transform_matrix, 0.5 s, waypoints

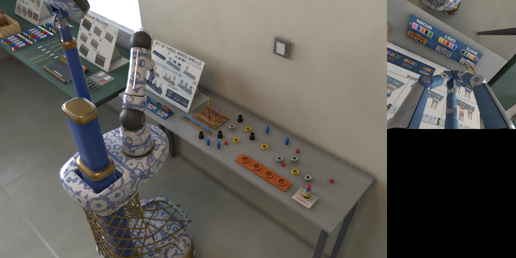R 434 349 932, 0 -1 -100, 5 100 -1, 0, tips 0 -6 146, 7 4 146, -7 4 146. Base. Camera -623 -1099 2099, 52 55 -66, 70 -72 -4
matrix: -0.999 0.049 -0.005 0.434 0.049 0.999 -0.010 0.349 0.004 -0.010 -1.000 0.932; gripper: 0.000; thumb: 0.000 -0.006 0.146; index: 0.007 0.004 0.146; middle: -0.007 0.004 0.146
base: 0.000 0.000 0.000

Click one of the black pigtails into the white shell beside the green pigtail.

matrix: -1.000 0.011 0.002 0.428 0.011 1.000 -0.003 0.384 -0.002 -0.003 -1.000 0.877; thumb: 0.000 0.001 0.142; index: -0.003 -0.001 0.140; middle: 0.004 -0.002 0.140
